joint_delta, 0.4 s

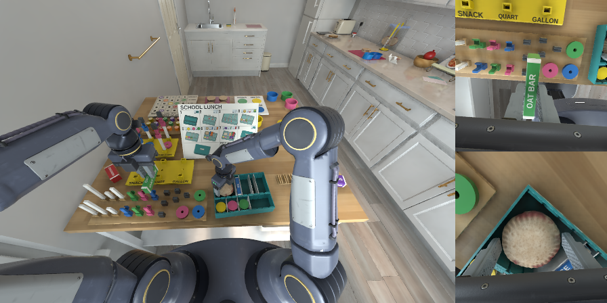R joints -30 46 2 105 -28 44 4, 398 4 46, 0 0 -100, 77 -64 0, 85. L joints -15 -4 -7 109 -21 78 12, 337 260 260, -1 0 -100, -1 -100 0, 17. Torso joints 541. Base. Head -2 49. Camera 50 -1 693, 66 -2 -75, -3 -100 0

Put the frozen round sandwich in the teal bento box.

R501518493502493479506515 L500500500500500500500497
